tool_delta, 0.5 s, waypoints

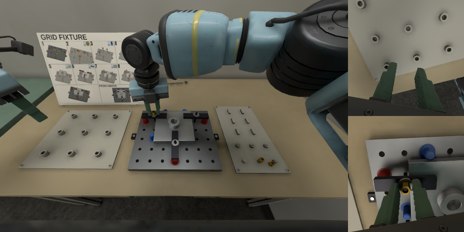R -75 308 301, 0 100 -1, 98 0 18, 20. L -366 225 210, 0 100 0, 86 0 -50, 29. Base. Head 0 48. Camera 384, 0 74 67, 100 0 0

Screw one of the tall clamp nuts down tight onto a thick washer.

R500500500500500376500 L500500500 B500500500 E499500
